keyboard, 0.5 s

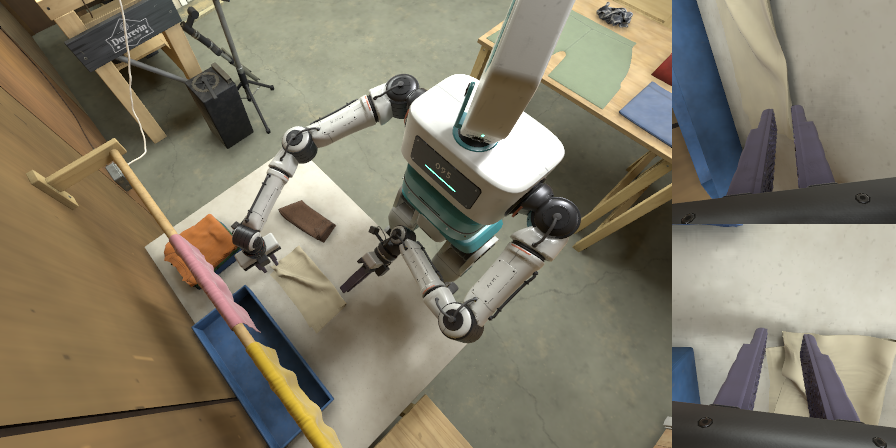R -270 1117 367, 3 100 2, 83 -4 56, 34. L -7 1112 285, -66 61 -43, 52 79 33, 16. Base. Camera 1152, -3 91 42, 100 4 0

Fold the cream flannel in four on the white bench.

R> d30 r26 s19 k2 e10 j1 z3 L> d20 r51 s29 z15
